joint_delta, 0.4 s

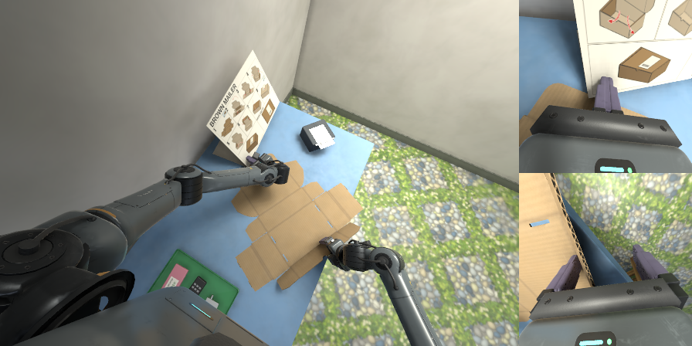R joints 16 42 -48 96 -67 -46 -40, 347 -229 812, 3 6 -100, -46 -89 -7, 94. L joints 37 13 -74 53 -1 -96 -49, 532 262 838, 20 80 -57, 97 -23 1, 0. Torso joints 566. Base. Camera 210 28 1673, 32 18 -93, 49 -87 0

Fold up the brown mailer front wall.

R503493491477472473526500 L494515502498501511501501 T499
